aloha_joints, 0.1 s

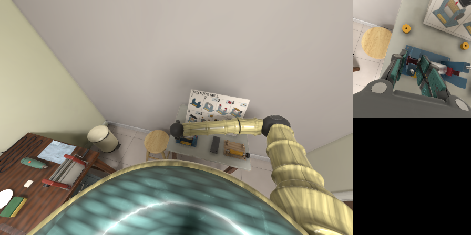R joints 70 20 74 116 39 85 106, 577 102 74, 42 0 -91, -2 -100 0, 34. Torso joints 822. Camera 124 18 863, 60 15 -78, 24 -97 0
[1.230, 0.341, 1.295, 2.019, 0.678, 1.482, 1.846, 0.30, 0.822]

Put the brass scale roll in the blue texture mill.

[1.232, 0.341, 1.297, 2.025, 0.681, 1.487, 1.848, 0.30, 0.822]
